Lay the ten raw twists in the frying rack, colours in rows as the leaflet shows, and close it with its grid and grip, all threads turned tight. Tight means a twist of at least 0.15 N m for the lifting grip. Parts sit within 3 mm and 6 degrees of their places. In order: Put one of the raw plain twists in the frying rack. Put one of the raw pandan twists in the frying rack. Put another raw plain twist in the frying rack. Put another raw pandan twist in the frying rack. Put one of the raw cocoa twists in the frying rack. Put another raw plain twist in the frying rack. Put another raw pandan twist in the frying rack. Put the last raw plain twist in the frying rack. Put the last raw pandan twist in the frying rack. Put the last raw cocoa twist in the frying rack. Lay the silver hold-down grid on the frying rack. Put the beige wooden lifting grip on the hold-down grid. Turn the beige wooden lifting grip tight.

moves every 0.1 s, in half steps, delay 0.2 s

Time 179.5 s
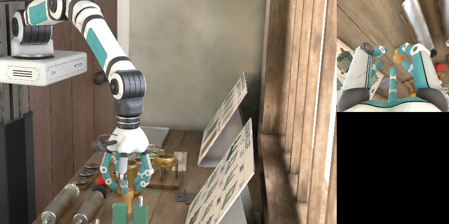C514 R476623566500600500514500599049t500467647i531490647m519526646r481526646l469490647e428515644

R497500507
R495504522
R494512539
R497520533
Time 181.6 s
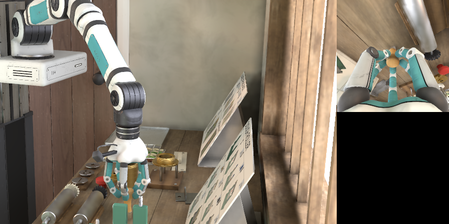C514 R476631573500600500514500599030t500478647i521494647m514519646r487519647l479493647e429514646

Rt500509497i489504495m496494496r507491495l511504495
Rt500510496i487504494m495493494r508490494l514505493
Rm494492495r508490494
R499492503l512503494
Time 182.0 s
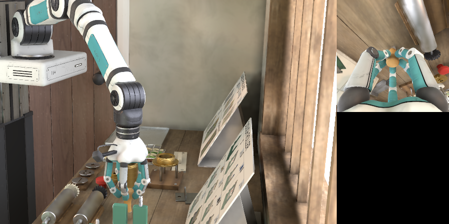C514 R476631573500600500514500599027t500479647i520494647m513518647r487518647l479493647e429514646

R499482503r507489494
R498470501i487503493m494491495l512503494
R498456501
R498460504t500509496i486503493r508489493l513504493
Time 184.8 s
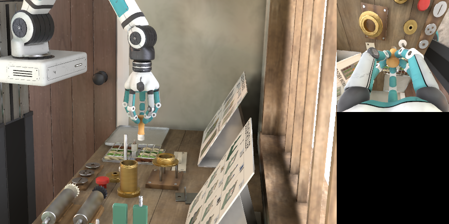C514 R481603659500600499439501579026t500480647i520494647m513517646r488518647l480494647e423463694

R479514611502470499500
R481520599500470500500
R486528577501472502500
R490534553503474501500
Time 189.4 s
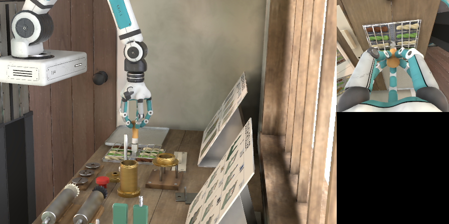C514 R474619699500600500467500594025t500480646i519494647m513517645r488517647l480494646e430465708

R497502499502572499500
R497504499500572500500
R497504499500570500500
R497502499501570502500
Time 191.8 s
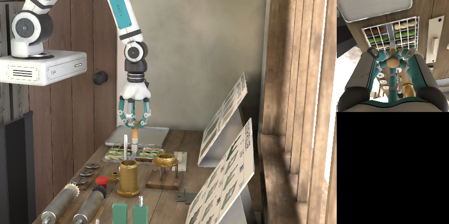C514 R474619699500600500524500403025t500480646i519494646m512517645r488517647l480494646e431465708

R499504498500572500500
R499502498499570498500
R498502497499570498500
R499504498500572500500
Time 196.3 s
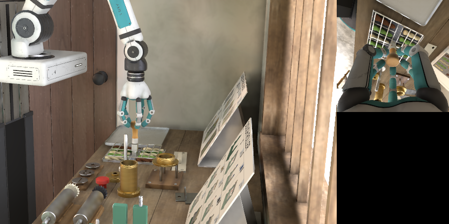C514 R474618699500600500584500445041t500472647i527491646m516523647r483524647l473491647e430464708

R499498498500398500500
R497498499500398500500
R497498499500398500500
R497498499500400500500
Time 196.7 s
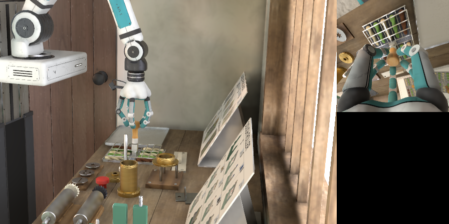C514 R474618699500600500598500521041t500472647i527491646m516523647r483524647l473491647e430464707

R497500499500400500500
R497500499500398500500
R497498499502398499500
R497498499502398499500
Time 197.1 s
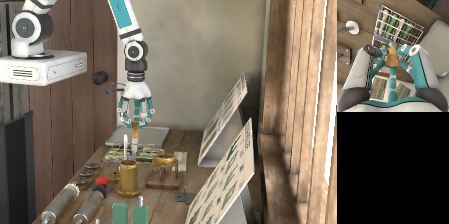C514 R474619699499600500555500583041t500472647i527491646m516523647r483524647l473491647e430465708

R496498498500398500500
R497498499499398498500
R497498499499398498500
R497498499500400500500
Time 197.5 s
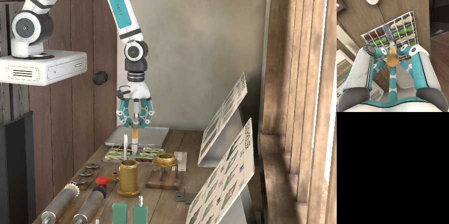C514 R474619699499600500480500598041t500472647i527491646m516523647r483524647l473491647e430465707

R497498499500400500500
R497498499500404500500t500501500m499498500r501498500l501501500
R497498499500438500500t500505500i496502500m497496500r503495500l505502500
R498498497502476499500m497496500r504495500
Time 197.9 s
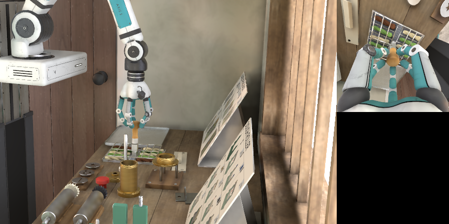C514 R474618699500600500417500556041t500472647i527491646m516523647r483524647l473491647e430464708

Rt500505500i496502500m497495500r504495499l505501500
R497498499t500505500i496501500m497495500r504495499l505501500
Rt500505500i496501500m497495500r502497500l505501500
Rt500500499i496501500m499500499r500499500l506502500
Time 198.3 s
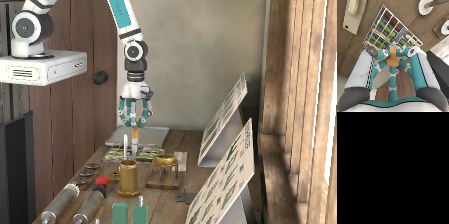C514 R474618699500600500408500539030t500477647i523493646m514519647r486519647l478493647e430464707

Rt500502499i499500500m498497499r501498499l502501499
Rt500509496i491503495m492489494r507490494l511504494
Rt500516492i481506489m486481487r513482488l520507487
Rt500521488i474508483m482475481r517477482l527509482
Ri475508484m482476481
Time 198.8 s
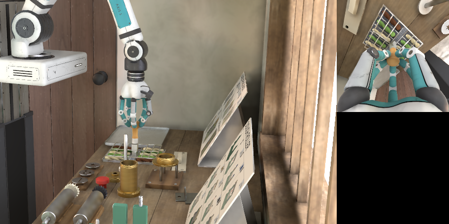C514 R474618699500600500408500539026t500479647i521493646m513517648r488517647l480493647e430464708

Ri476508485r516478483
Rt500519489
hold
R497498499500504500500
R497500499500528500500
R497502499500554500500
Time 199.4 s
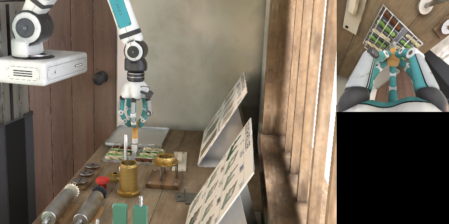C514 R474619699500600500408500539025t500480646i520494646m513517647r488516646l481494646e430464708

R498504497500568500500
R498506497500570500500
R497504499500570500500
R497504499500572500500
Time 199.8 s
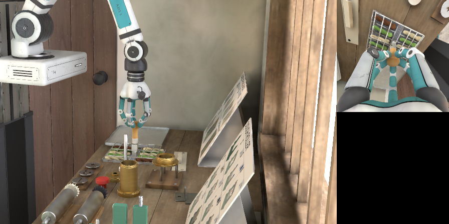C514 R474619699500600500427500568025t500480646i520494646m513516647r488517646l481494646e430465707

R498504497500572500500
R498504497500570500500
R499504498500570500500
R499504498500572500500
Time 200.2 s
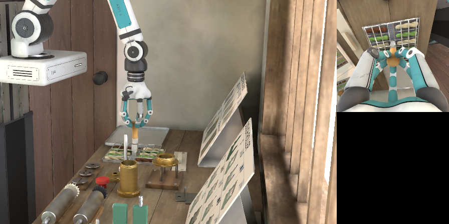C514 R474619699500600500473500596025t500480646i520494646m513516647r489517646l481494646e430465707

R498504497500572500500
R498504497500570500500m481477482l526507483
R499504498500570500500
R498504497500572500500
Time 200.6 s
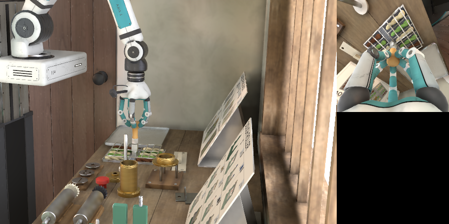C514 R474619699500600500526500597025t500480646i520494646m513516647r489517646l481494646e430465707

R498504497500572500500
R498504497500570500500
R498504497500570500500
R498502497500570500500
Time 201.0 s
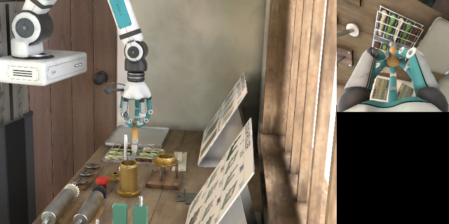C514 R474619699500600500572500569025t500480646i520493646m513516647r489517646l481494646e430465707

R498504497500572500500
R498504497500572500500i476509485r514477484
R498504497500570500500
R498504497500570500500
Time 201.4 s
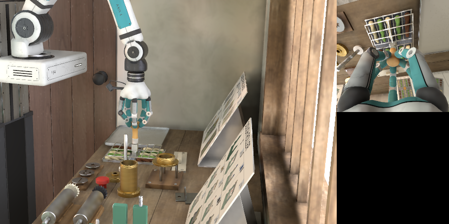C514 R474619699500600500597500523025t500480646i520493646m513516647r489517646l481494646e430465707

R498504497500572500500
R498504497500572500500
R498504497500570500500
R498504497500570500500
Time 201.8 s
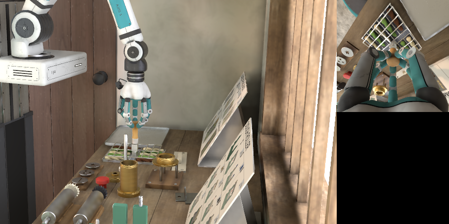C514 R474619699500600500595500469025t500480646i520494646m513516647r488516646l481494646e430465707

R496504498500572500500
R496504498500572500500
R496504498500570500500
R496504498500570500500
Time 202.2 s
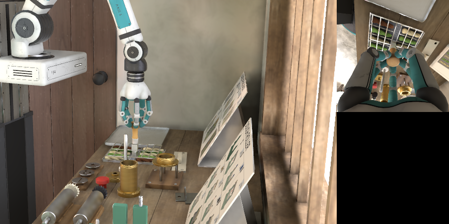C514 R474619699500600500566500425025t500480646i520494646m513516647r488516646l481494646e430465707

R496504498500570500500
R496504498500570500500
R496504498500572500500
R496504498500572500500
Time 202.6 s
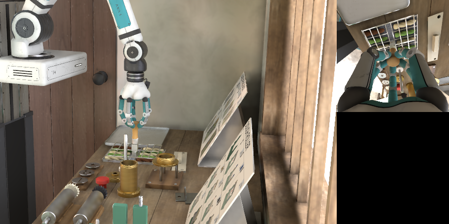C514 R474619699500600500518500402025t500480646i520494646m513516647r488516646l481494646e430465707

R496504498501570502500
R496504498501570502500
R496504498500572500500
R496504498498572501500
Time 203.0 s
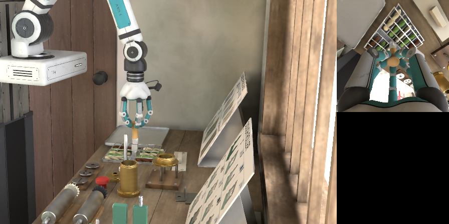C514 R474619699500600500465500406024t500480646i520494646m513516647r488516646l481494646e430465707

R496504498498570501500
R497504499500570500500
R496504498500570500500
R496504498500572500500
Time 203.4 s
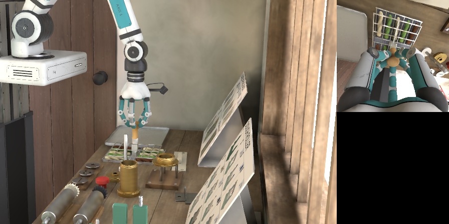C514 R474619699500600500421500438024t500480646i520494646m513516647r488516646l481493646e430465708

R497504499500572500500
R497504499500556500500
R496504498500528500500
hold
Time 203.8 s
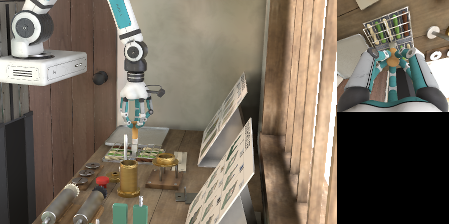C514 R474619699500600500401500488024t500480646i520494646m512516647r488516646l481494646e430465708

hold
R499498498
Rt500519490i476510484r515479484l526507483
hold
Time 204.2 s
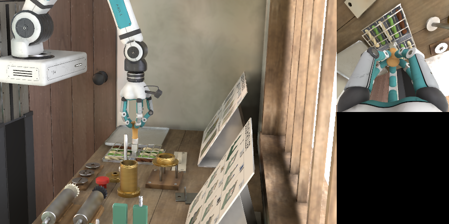C514 R474619699500600500400500500025t500480646i520494646m512516647r488516646l481493646e430465708

hold
Rt500516491i479508487m484480485r513481487l523506486
Rt500507497i491503495m493491495r506492495l510503495
Rt500499500i500500501m500499500r500499500l500500501
Ri501500500m500501500r500501500l499500500
Rt500499500
Ri500500499m500500499r500500499l500500499
Rt500498499i502499499m501501499r499501499l499499499
Rt500494499i506498499m504505499r496504499l494498499
Rt500494500i507497500m505506499r496505500l493497499
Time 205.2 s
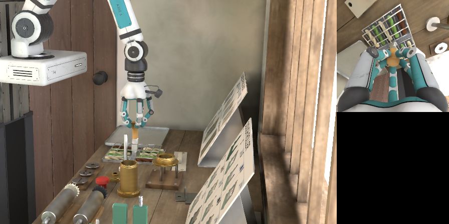C514 R474619699500600500400500500029t500478647i522493646m514519648r487519647l479493647e430465708

Ri504498501m503504500l495498500
R496500498500498500500m501501500r499502500
R494500499500466500500l500500501
R497502499500424500500m499499500
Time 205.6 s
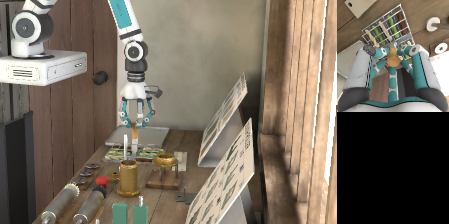C514 R474619699500600500400500500041t500472646i528491646m517524646r483523646l473491646e430465708

R497500499500404500500
R497498499500400500500
R497496499502398499500
R497498499502398499500
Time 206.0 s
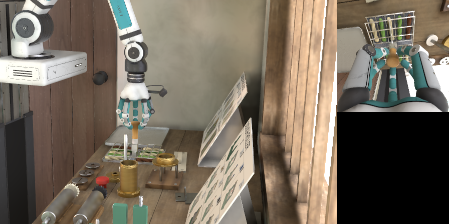C514 R474619699499600500411499454041t500471647i528491646m517523647r483523646l473491647e431465708

R498498497500398500500
R498498497500398500500
R497498499500398500500
R497498499500398500500
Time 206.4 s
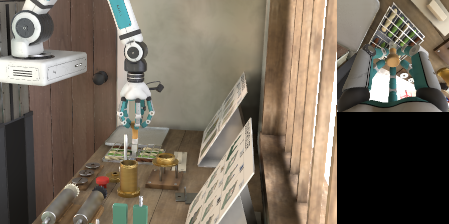C514 R474619699500600500469500405041t500471647i528491646m517523647r483523646l473491647e430465707

R497498499500398500500
R497498499500398500500
R497500499500398500500
R497500499500398500500
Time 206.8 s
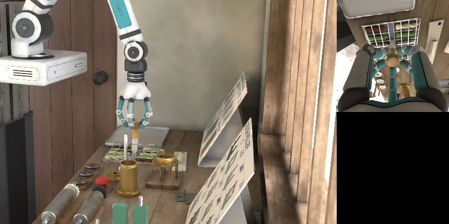C514 R474619699500600500546500411041t500471647i528491646m517523647r483523646l473491647e430465708

R497498499501398502500
R497498499501398502500
R498498497502400499500
R496498498502400499500
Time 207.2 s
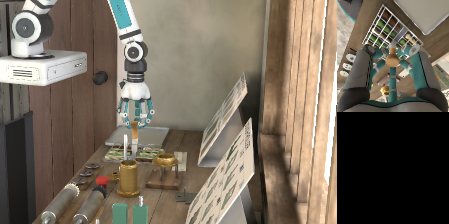C514 R474619699500600500595500469041t500471647i528491646m517523647r483523646l473491647e430465708

R497498499500398500500
R497498499500398500500
R497498499500398500500
R497498499499398498500
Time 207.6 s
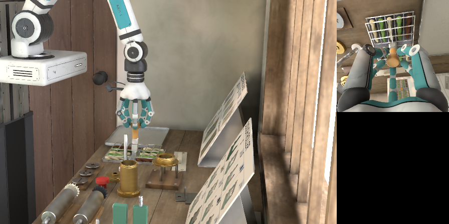C514 R474619699500600500589500545041t500471647i528491646m517523647r483523646l473491647e430465707

R497498499499398498500
R497498499500398500500
R499500498500398500500
R499500498500398500500
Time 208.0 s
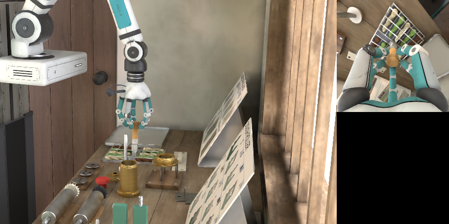C514 R474619699500600500531500595041t500471647i528491646m517523647r483523646l473491647e430465708

R497498499500398500500
R497498499500398500500
R496498498500398500500
R496498498500402500500t500501500m499499500l501501500
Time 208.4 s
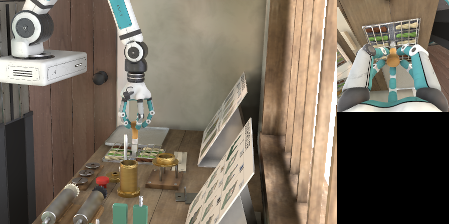C514 R474619699500600500455500589041t500471647i528491646m517523647r483523646l473491647e430465708

R497498499500434500500t500505500i496501500m497496500r502497501l505502500
R497498499502474499500
Rt500505500i496502500m497496500r503496500l505502500
Rt500505500i496502500m497496500r504495500l506502500
